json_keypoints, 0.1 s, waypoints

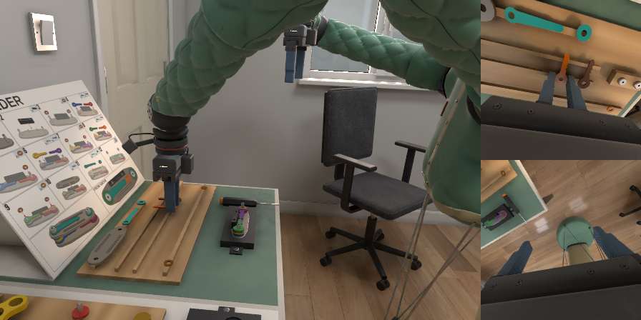R 537 84 1114, 0 0 -100, 0 -100 0, 110. L 723 389 848, 0 0 -100, 26 -96 0, 21. Base. Camera 359 993 1190, 31 -89 -32, -94 -34 4
{"right": {"points": [537.4, 84.0, 1234.1, 537.2, 148.7, 1113.9, 537.2, 18.7, 1114.3]}, "left": {"points": [722.5, 389.4, 968.3, 728.0, 369.6, 848.3, 717.2, 408.9, 848.3]}, "base": [0.0, 0.0, 0.000]}

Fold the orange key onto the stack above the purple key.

{"right": {"points": [537.9, 83.4, 1233.9, 537.8, 148.3, 1113.8, 537.8, 18.3, 1114.0]}, "left": {"points": [714.2, 387.2, 988.7, 717.2, 377.0, 868.8, 711.6, 396.2, 868.7]}, "base": [0.3, -0.2, 0.000]}
